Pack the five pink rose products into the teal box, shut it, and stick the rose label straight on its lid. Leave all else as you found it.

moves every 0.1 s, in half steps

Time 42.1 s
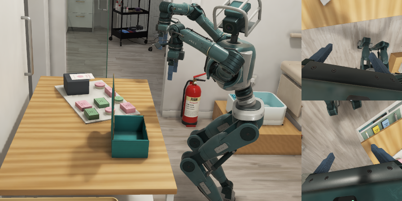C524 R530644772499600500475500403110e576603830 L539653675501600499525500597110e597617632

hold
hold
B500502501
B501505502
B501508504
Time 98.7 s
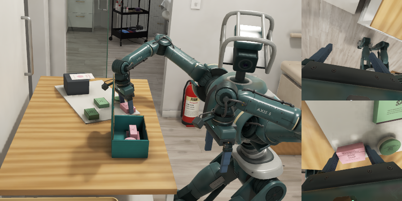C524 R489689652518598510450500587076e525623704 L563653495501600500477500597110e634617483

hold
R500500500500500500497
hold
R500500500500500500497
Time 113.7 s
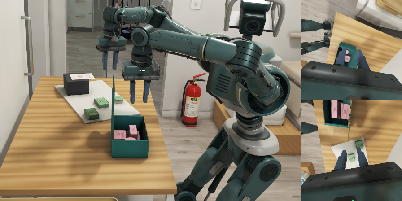C524 R468627613498600500408498461030e513583675 L499625529501600500403501476031e571571497

R445522487500540496500 L419548543
R469526490501524497500 L431544536
R484526493500512500500 L447538528
R495518496 L468532516
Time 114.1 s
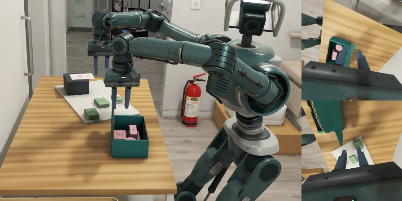C524 R462633611500600500403500476030e511587668 L486635536500600500403500477031e557576506

L482528508
R500500500 L492516502
hold
L500500500
hold
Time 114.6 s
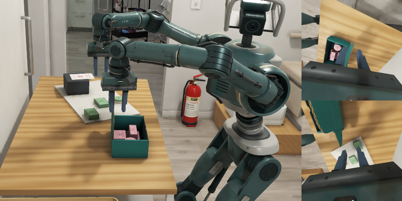C524 R461633612500600500403500476030e510587668 L484638537500600500403500477031e554578507

hold
B498505495
B495513486
B492521476
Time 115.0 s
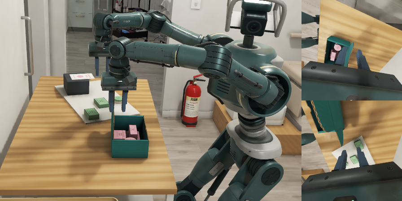C524 R464633613500600499402500479030e513587668 L485638538500600500402500479031e554578506

B489526471
B489528469
B490527471
B492522476
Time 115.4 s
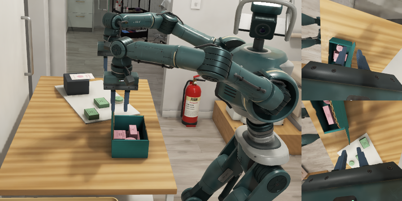C524 R471633615500600500401500487030e526587666 L486638538500600500401500487031e552578501

B494513485
hold
hold
hold
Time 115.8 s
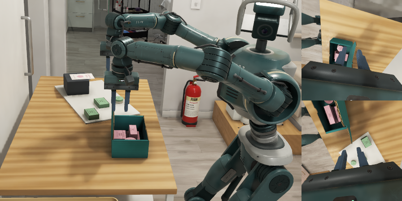C524 R473633616500600499401500489030e530587665 L486638539500600500401500490031e552578500

hold
hold
hold
L500500500
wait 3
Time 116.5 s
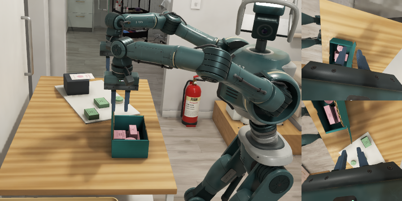C524 R473633615500600500401500489030e529587665 L486638538500600501401500490031e552578500

R502512492 L490506506
R503524480 L480514513
R501540469 L473524525
R498548464 L472532532
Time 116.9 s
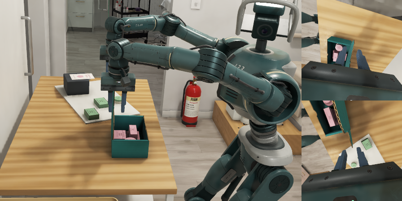C524 R474636613500600500401500489030e528589663 L484640540500600500401500490031e549580504

R500552472 L481538524
R501548486500502500497 L495540512498500501497
R502540495 L502534503
R501530497500500500497 L501526502500500500497
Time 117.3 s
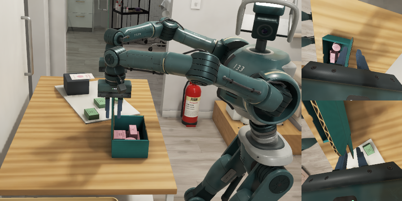C524 R474648608500600500400500490027e526593661 L481648545500600500401500490028e545584507

R500516500 L500516500
R500504500500500500497 L500506500500500500497
hold
R500500500500500500497 L500500500500500500497
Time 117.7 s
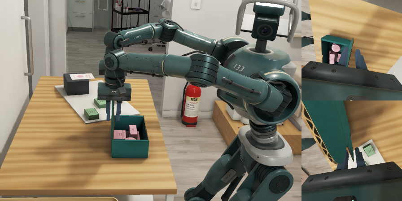C524 R474650608500600500401500490021e526594662 L481650545500600500401500490022e545585506

R500500500
R500500500500500500497 L500500500500500500497
hold
R500500500500500500497 L500500500500500500497
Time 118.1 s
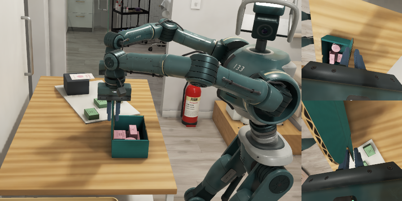C524 R474650608500600500401500490015e526594662 L481651545500600500401500490016e545585506

hold
R500500500500500500497 L500500500500500500497
hold
R500500500500500500497 L500500500500500500497
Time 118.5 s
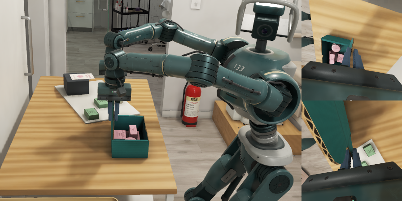C524 R474650608500600500401500490008e526594662 L481651545500600500401500490009e545585506

hold
R500502500 L499500498500500500497
hold
R500502500500500500497
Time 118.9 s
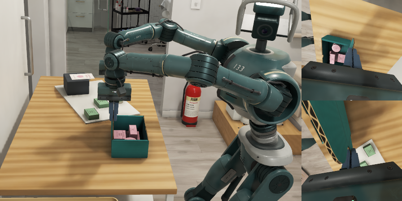C524 R474650608500600500401500490003e526594662 L481650545500600500400500490002e545585506

L499500498500500500506
hold
R500502500500500500506
hold
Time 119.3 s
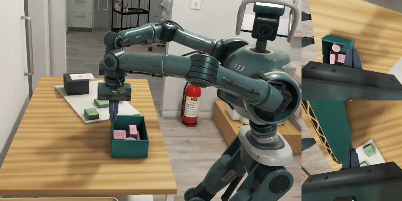C524 R474650608500600500400500490002e526594662 L481650545500600500400500490002e545585506

hold
R503502501500510500500 L502500499500488500500
R505502502500522500500 L504500500500476500500
R512502500500538500500 L510500501500462500500
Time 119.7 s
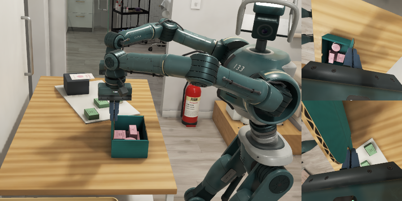C524 R475650608500600500400500498002e526594662 L481650545500600500402500482002e545584506

R515502498500552500500 L514500504500448500500
R517502497500562500500 L516500507500438500500e510478501
R518502495500566500500 L515500510502432499500e510476506
R518502492500568500500 L514500513501430497500e507484505
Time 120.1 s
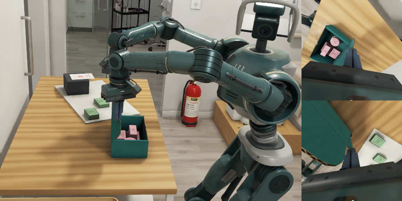C524 R478650607500600500408500540002e527592664 L485650546500600500418500443002e547580506

R516502488500570500500 L512500514501430497500e502498499
R515502487500570500500e505482493 L513500515499430498500e501496502
R515502485500568500500 L512500516499430498500e502490508
R511502482500568500500 L508500518501432497500
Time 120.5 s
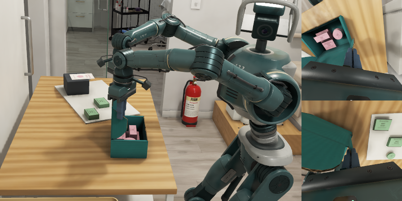C524 R481650604500600500439500580002e528589663 L487650550499600500457499410002e548579507

R510502481500568500500 L505500518501432497500e496500509
R508502482500564500500 L503500517501434497500
R506502483500558500500 L502500515502440499500
R507504487498546505500 L505502513502454503500
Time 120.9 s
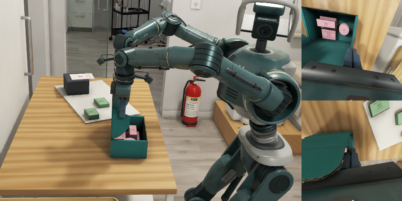C524 R483650601500600500482500598002e528587660 L488650554499600500503500400002e547578509

R512506493499530514500 L512506509500470512500
R520512498498514524500 L521510504498484524500e524482473
R526516501496506534500 L526516501497494531500e530482463
R530520504496502541500 L530520499496498539500e530484463
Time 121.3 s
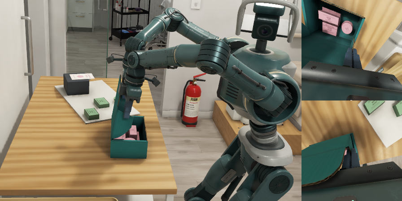C524 R487652600482598498497501600002e532582665 L492652555482598498517501401002e552573505

R531524506495500544500 L530524499496498541500e523492467
R529528507495500544500 L530528499494498542500e511504471
R528530505496500541500 L530530499494498542500e501516477
R526534506496500541506 L527534499494498542500e490526487
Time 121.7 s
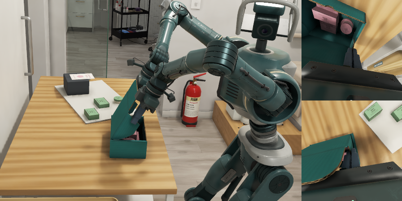C524 R494657600450587495495503600002e536576669 L499658556451587495516503401002e555573499

R524536505496500541500 L521536497494498542506e477542492
R522538506496500541500 L517536497494498542500e467550502
R517538506496498541500 L513538495491500542500e461550520
R515538506499496539500 L510536494489500541500e458550531
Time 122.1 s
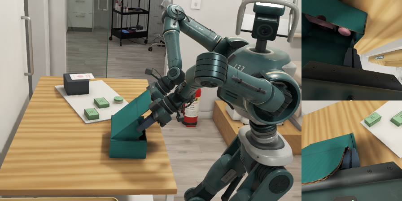C524 R498664601425566493493503600003e532580663 L503665556425566493512504401003e549583500

R512534505500496537500 L508534493488502536500e460552539
R507526505501496527500 L503526494491500528500e468542534
R505518504501498518519 L502518495492500518520
R504510503500498509500 L499508494494498510500
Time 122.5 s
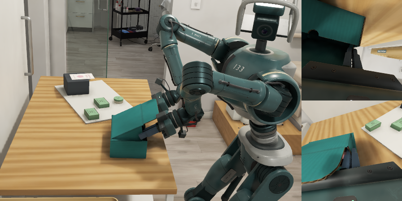C524 R500670602413548491490500600007e527590654 L505671556413548492510501400009e542591507

hold
R499500498500500500500
hold
hold
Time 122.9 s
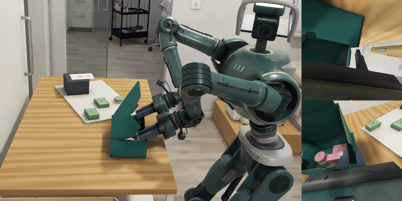C524 R500670602412547491490500599022e526591654 L505671556412547491510500401023e542592508

hold
R515490503 L517492502
R532482505 L534482504
R543476508501500497500e506482499 L545476502
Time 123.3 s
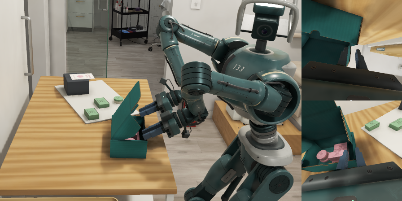C524 R505668602412547491490500599022e527590654 L510668556412547491510500401023e542592508

R541476516501500490500 L543476494501500497500
R518486545503502469500 L525482459501500490500
R497496573506506446500e557452642 L505490424503500480500e570478383
R490498577506504433500e571478667 L492494404503500473500e607500344
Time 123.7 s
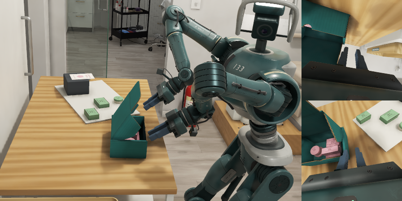C524 R508665614429570495492499600022e533581670 L514665545418556491510500401023e550587495

R492496567501502428507e572514652 L484492401503500469500e624518348
R495496553494500428500e556538616 L460488417504500461500e611520392
R499494539488498426500e536536572 L435484438507500455500e568514446
R501492527487496427500e516530537 L417484462508500452500e512508489
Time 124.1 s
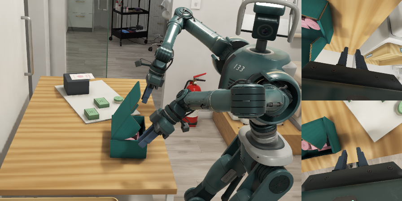C524 R506664624475596489494510599029e546587696 L503662529438578493511500401023e571591471

R504488516482496427500e498528513 L410486482507502450540e465494527
R505484509477500430500 L410496511507502450540
R501476502472504433500 L412504536506502453540
R494468494466508439500 L420512549506500458540
